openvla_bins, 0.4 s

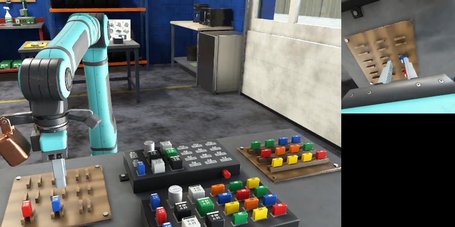R -245 142 686, 0 93 36, 30 34 -89, 32. Camera 460, 0 -93 -36

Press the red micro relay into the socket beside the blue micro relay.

91 161 117 128 128 128 73
